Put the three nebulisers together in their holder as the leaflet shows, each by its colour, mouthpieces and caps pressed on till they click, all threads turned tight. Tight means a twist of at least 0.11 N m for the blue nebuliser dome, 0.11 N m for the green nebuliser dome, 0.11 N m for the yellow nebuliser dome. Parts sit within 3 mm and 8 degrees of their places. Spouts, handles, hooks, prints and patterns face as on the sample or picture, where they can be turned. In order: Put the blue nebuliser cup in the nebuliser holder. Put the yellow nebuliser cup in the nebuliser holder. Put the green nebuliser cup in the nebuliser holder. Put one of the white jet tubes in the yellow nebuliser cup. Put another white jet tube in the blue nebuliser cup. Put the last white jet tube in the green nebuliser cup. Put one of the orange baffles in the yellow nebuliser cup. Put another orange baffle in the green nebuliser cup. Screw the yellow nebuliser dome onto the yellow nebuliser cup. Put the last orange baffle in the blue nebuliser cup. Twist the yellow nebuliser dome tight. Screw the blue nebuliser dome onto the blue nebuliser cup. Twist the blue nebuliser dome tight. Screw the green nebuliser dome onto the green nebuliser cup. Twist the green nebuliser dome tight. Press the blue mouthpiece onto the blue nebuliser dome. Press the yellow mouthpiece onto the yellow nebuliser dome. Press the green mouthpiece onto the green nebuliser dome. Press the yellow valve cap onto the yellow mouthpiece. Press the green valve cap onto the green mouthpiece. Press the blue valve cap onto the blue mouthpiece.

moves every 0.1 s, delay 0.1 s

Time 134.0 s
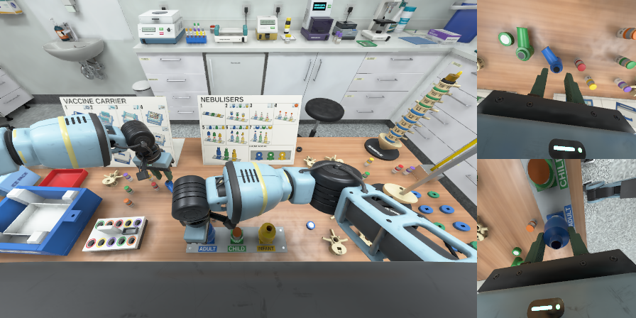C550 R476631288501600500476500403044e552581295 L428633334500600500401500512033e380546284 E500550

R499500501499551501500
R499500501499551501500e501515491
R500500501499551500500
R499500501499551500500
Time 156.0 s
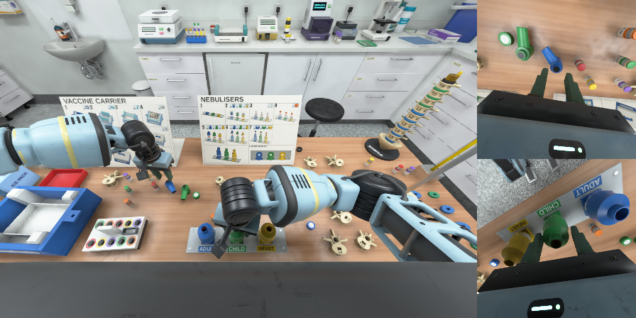C550 R500631287500600500400500494054e576583293 L428633334500600500401500512033e380546284 E500550

R500500500501446500500
R500500500501446500500
R500500499501445500500
R500500499501445500500
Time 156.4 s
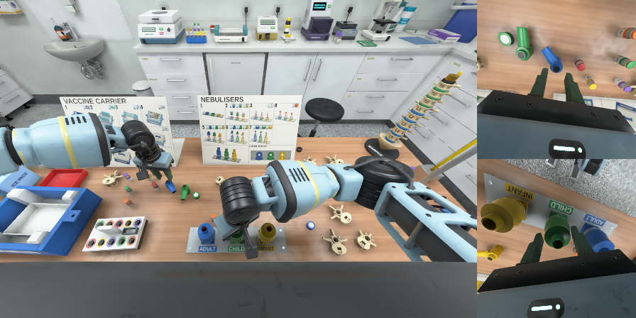C550 R500631287500600500429500430054e576575297 L428633334500600500401500512033e380546284 E500550

R500500499501446500500e498482507
R500500500501446501500
R500500500501446501500
R500501500501446500500
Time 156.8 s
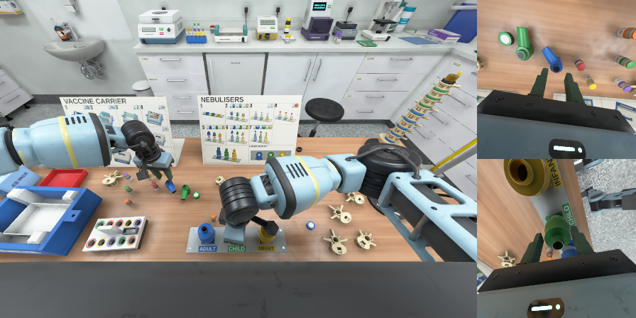C550 R500631287500600500502500400054e575568299 L428633334500600500401500512033e380546284 E500550

R500500500501446500500
R500500500501446500500e497484505
R500500500501446500500
R500500500501446500500
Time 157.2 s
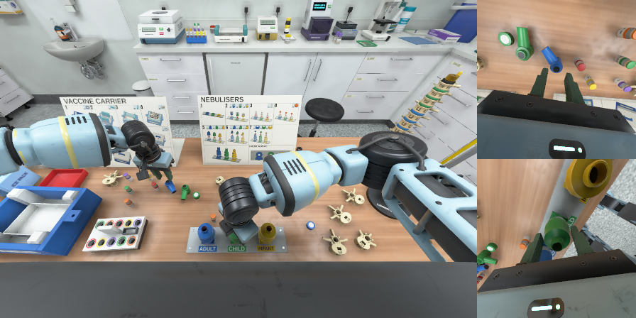C550 R500631288500600500580500440054e573562301 L428633334500600500401500512033e380546284 E500550

R500500499501445501500
R500500499501446501500
R501500500501447500500e496486503
R500500500501446500500
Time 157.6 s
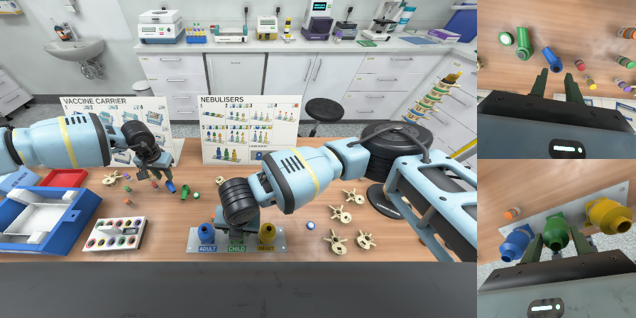C550 R500631287500600500600500508054e572557303 L428633334500600500401500512033e380546284 E500550

R500500500501446501500
R500500500501445501500
R500500500501446500500
R500500500501446500500
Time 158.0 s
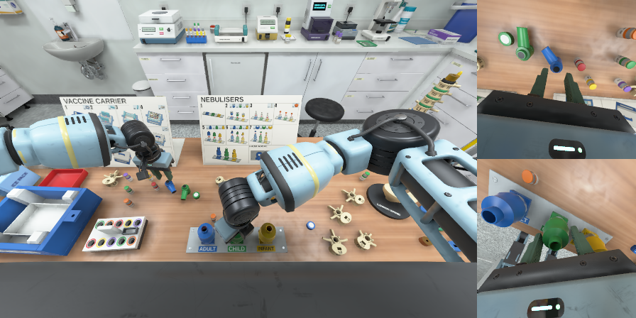C550 R500631287500600500555500584054e570552303 L428633334500600500401500512033e380546283 E500550

R500500500500450500500e496488501
R500500500500469500500
R500500500500488500500
hold
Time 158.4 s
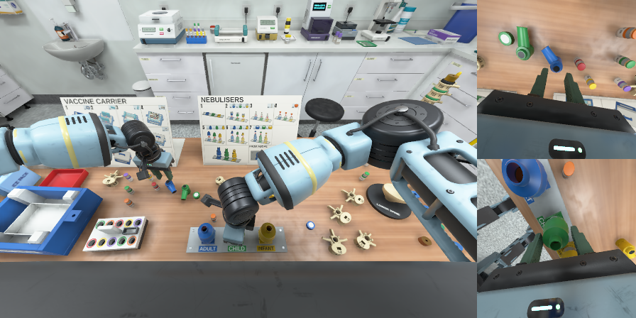C550 R500632288500600500519500598054e569549304 L428633335500600500401500512033e380547284 E500550

R500500500500501501484
hold
R500500500500500500500
hold
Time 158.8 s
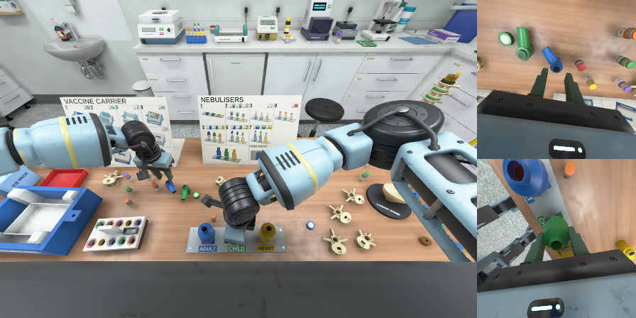C550 R500632288500600500519500598044e569549304 L428633334500600500401500512033e380547284 E500550

hold
hold
R500500500500514500500
R500500500500529500500
R500500500499541500500
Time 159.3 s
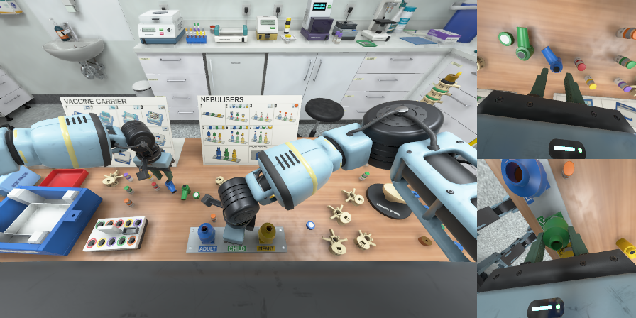C550 R500632288500600500539500592044e570551304 L428633334500600500401500512033e380547284 E500550

R500500500499549500500e503508499
R500500500499552499500
R500500500499552499500
R500500500499552500500
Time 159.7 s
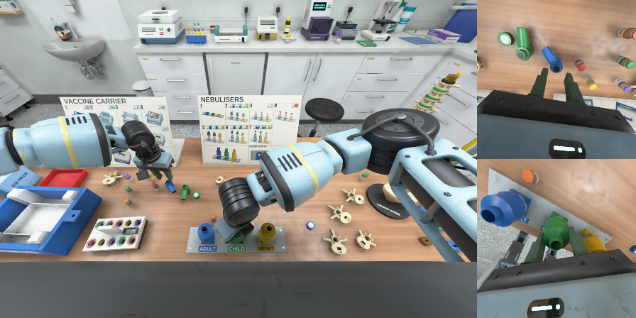C550 R500632287500600500587500549044e571555303 L428633334500600500401500512033e380546284 E500550

R500500500499552500500e503510498
R500500500499553500500
R499500501499553500500
R499500501499552499500
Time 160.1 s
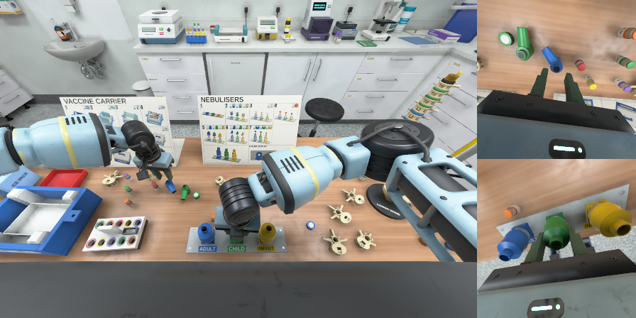C550 R500632287500600500596500472044e573560302 L428633334500600500401500512033e380547284 E500550

R499500501499553500500e502511497
R500500500499553500500
R500500500499552500500
R499500500499552500500
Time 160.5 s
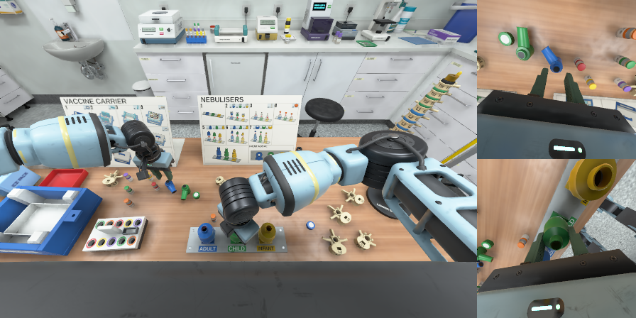C550 R500632287500600500539500408044e574566300 L428633334500600500401500512033e380547284 E500550

R499500501500553500500
R499500501499553500500e502512496
R499500501499552500500
R499500501499553500500
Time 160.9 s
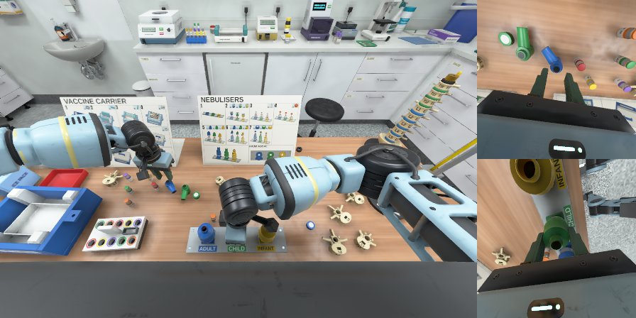C550 R500632287501600500462500407044e575572298 L428633334500600500401500512033e380547284 E500550

R500500501500553501500
R500500501500552501500e503514494
R499500501499553500500
R499500501499553500500
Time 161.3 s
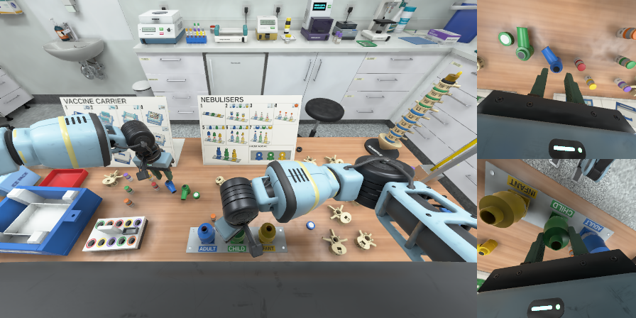C550 R500632287500600500412500453044e576579295 L428633334500600500401500512033e380546284 E500550

R499500501500550500500
R499500500500539501500e501511494
R499500501500529501500
R499500501500524501500
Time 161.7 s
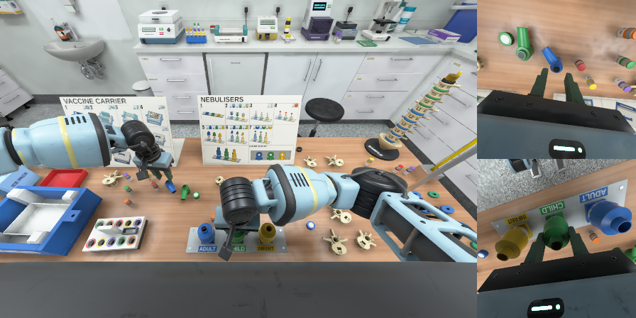C550 R500632287501600500402501521044e576584293 L428633334500600500401500512033e380546284 E500550

R498500501500523501500
R498500501500522501500
R498500501501521501500
R498500500500514501500
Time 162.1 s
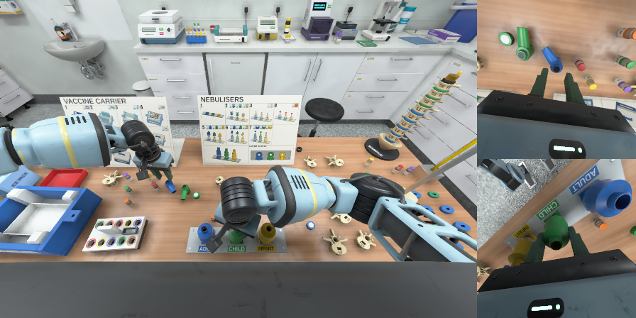C550 R501632288501600500412501547045e575587291 L428633334500600500401500512033e380546283 E500550

hold
R497500499500501502500
hold
R500500500500500500500
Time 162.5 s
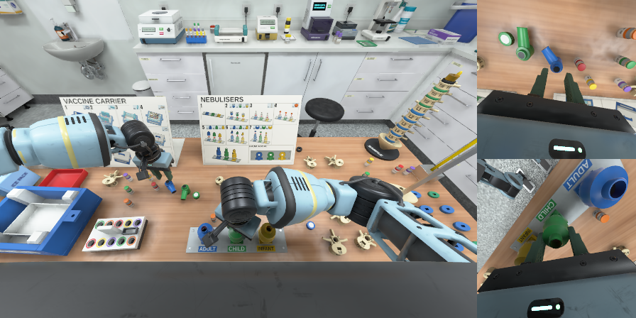C550 R501632288502600500416502555044e575588290 L428633334500600500401500512033e380546283 E500550

hold
hold
hold
R500500500500500500512 L500507500
L499514499
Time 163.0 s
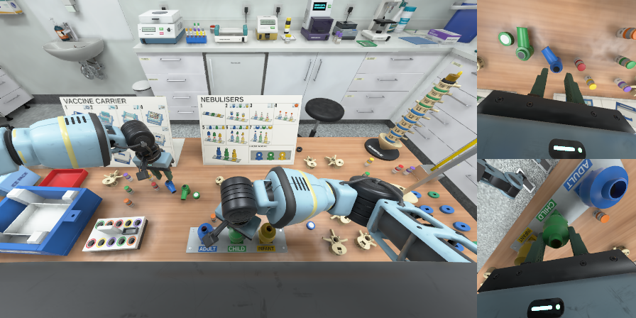C550 R501632288502600500416502554046e575588290 L428634334500600500401500512033e380547284 E500550

L499516499
L500512500
L500509500
L500507500
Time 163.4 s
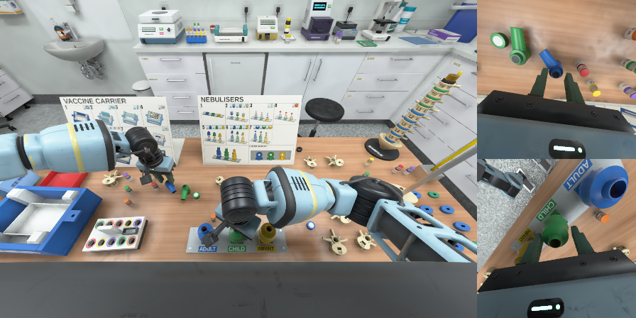C550 R501632288502600500416502555056e575588290 L427640334500600500401500512033e381550284 E500550

hold
hold
L500500500500500500475
hold
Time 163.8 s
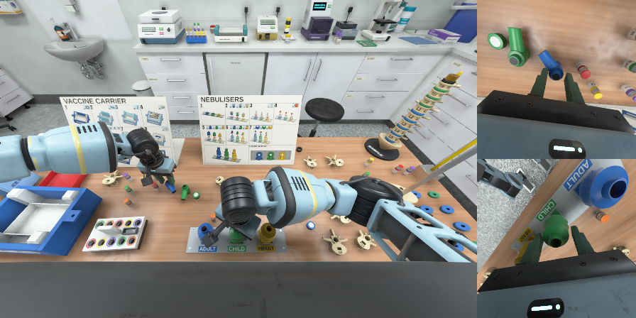C550 R501632288502600500416502555056e575588290 L428640334500600500401500512030e381550284 E500550

hold
hold
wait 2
R499492500500500502500 L500491500
R498482500e500487508 L501481499
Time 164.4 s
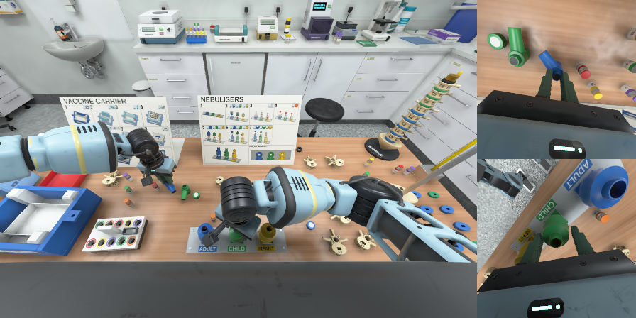C550 R501632287501600500416501554056e576588290 L428640334499600500401500512017e381550284 E500550

R500472501e500470516 L505466494500501500500
R504468503501498500477e503461519 L512457486500502500500
R511474509501492500500e511468512 L524458474500506500500
R517484516500484499500 L535468462499511500500
